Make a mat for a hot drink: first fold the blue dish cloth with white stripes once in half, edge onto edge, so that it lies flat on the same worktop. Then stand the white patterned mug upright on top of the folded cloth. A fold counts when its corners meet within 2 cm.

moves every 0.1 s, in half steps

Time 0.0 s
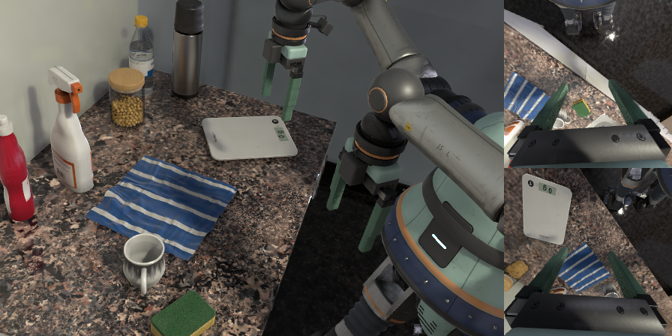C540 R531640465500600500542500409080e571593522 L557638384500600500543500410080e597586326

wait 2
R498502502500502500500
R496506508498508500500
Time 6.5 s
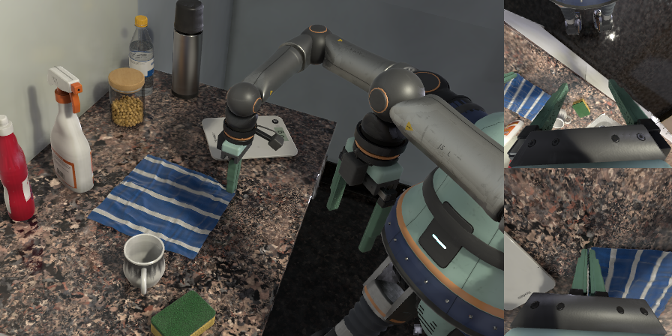C540 R515695461500600500462500408002e556629520 L557638384500600500543500410080e597585326

R500506500500500500497
hold
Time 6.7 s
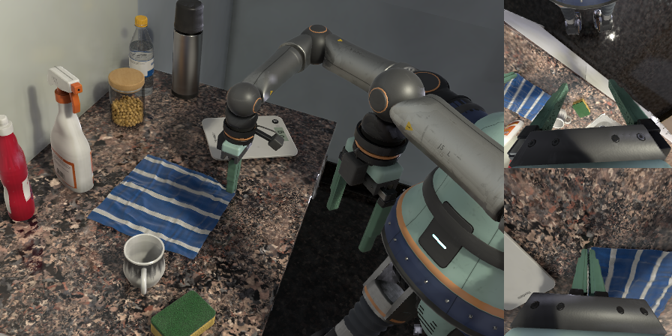C540 R515695461500600499462499408002e556629520 L557638384500600500543500410080e597585326

hold
R502506502502500500504
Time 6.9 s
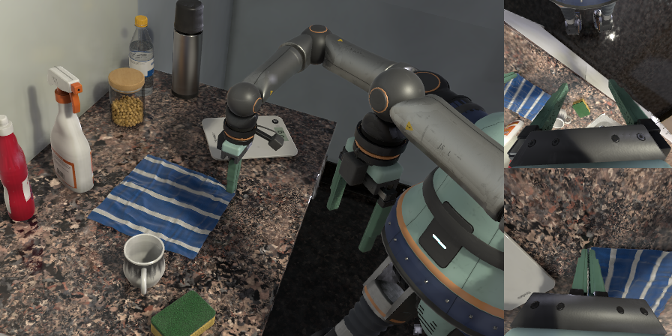C540 R515695461500600499462499408002e556629520 L557638384500600500543500410080e597585326

hold
hold
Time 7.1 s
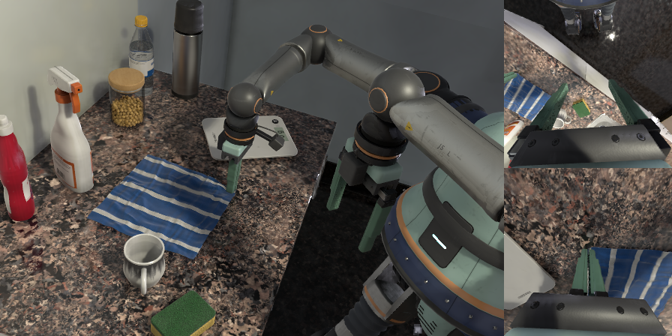C540 R515695461499600500462499408002e556629520 L557638384500600500543500410080e597585326

R500506502500500498500
hold
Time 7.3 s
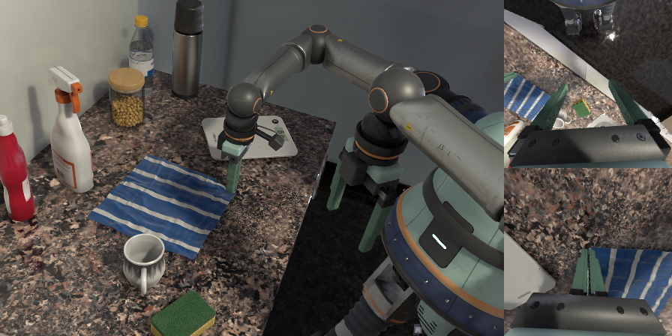C540 R515695461500600499462499408002e556629520 L557638384500600500543500410080e597585326

hold
R494490500
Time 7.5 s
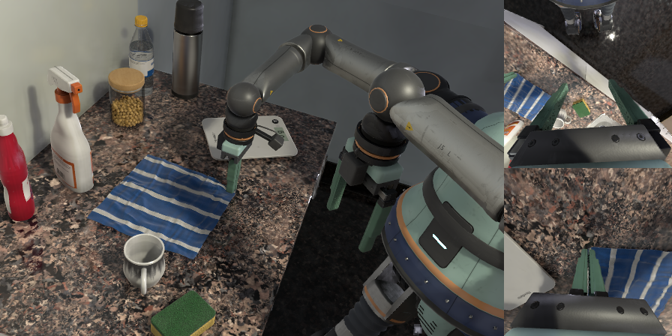C540 R515695461500600499462499408002e556629520 L557638384500600500543500410080e597585326

R482476499500500500500
R456460494
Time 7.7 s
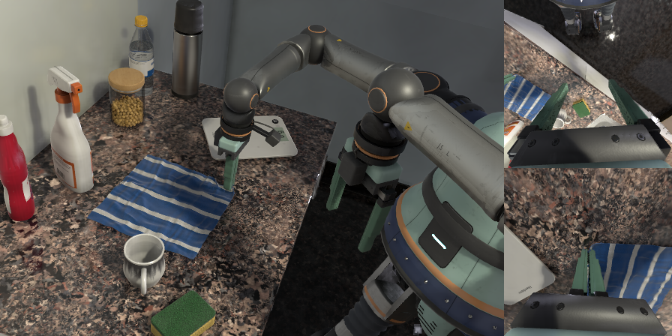C540 R512692461500600499462499408002e555629520 L557638384500600500543500410080e597585326

R433452492498500502500
R419450486496500502500
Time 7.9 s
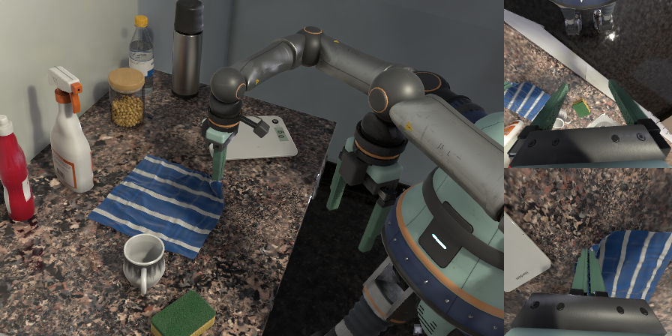C540 R506688460500600499461499408002e552629517 L557638384500600500543500410080e597585326

R415450483
R418450469496498502500
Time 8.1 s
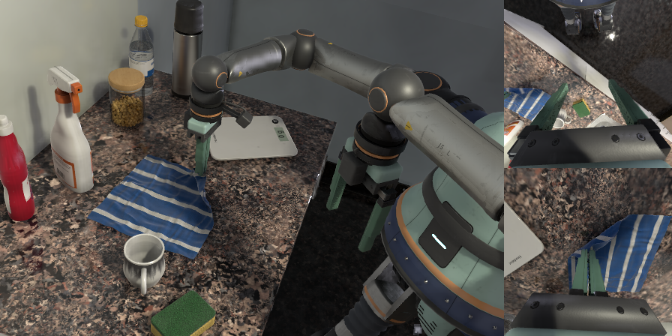C540 R495681457500600497461497408002e547629511 L557638384500600500543500410080e597585326

R423454454
R425454446498500502500
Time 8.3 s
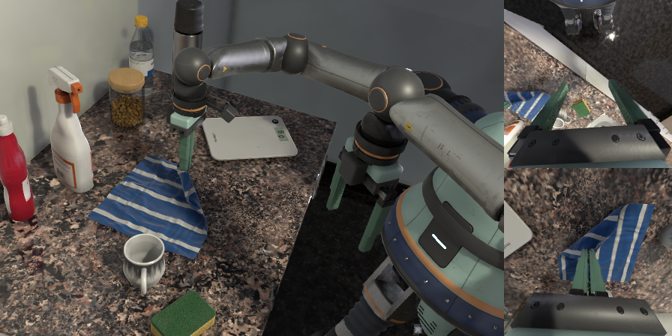C540 R487676452499600496462496408002e541628504 L557638384500600500543500410080e597585326

R429456444498502502500
R438460435496500504500
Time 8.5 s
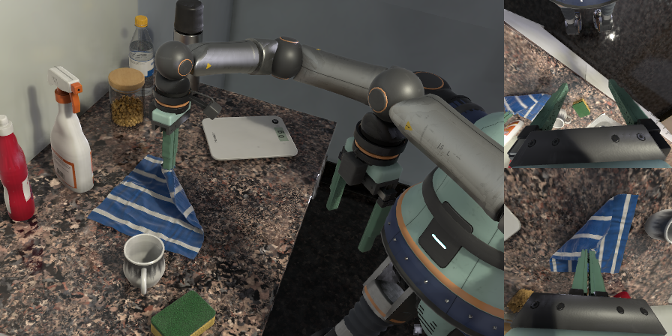C540 R479672445499600495462495408002e536627495 L557638384500600500543500410080e597585326

R452470425496500504500
R475484411
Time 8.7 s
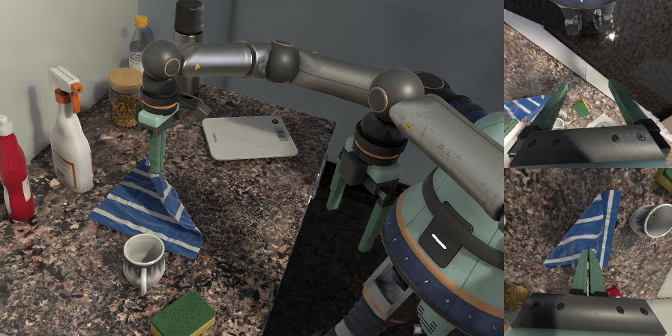C540 R475669437498600494462493408002e532625486 L557638384500600500543500410080e597585326

R501500406498500502500
R529518416496500502500
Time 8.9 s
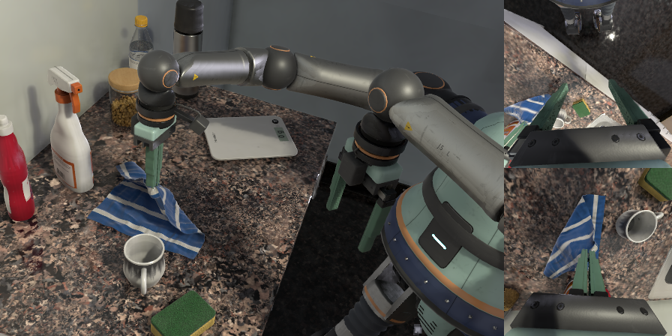C540 R475669429497600494462493408002e530624479 L557638384500600500543500410080e597585326

R552536433e502518504
R568546454496500500500
